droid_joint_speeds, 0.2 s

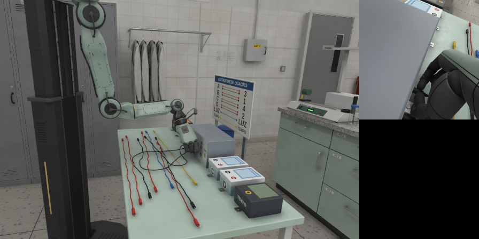R joints -32 3 91 -29 -84 104, 533 175 36, 18 27 -94, 42 -89 -18, 0, tips 22 42 128, 25 69 131, 8 54 76, -13 52 67. Torso joints 771. Base. Camera 680 -1023 528, -18 95 -25, 98 20 3

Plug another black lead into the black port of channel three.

[0.03, -0.10, 0.40, 0.02, -0.25, -0.17, 0.99, -0.003, -0.008, -0.004, -0.001, 0.006, -0.001, 0.000, 0.000, 0.000, 0.000, 0.000, 0.000, 0.000, 0.000, 0.000, 0.00]
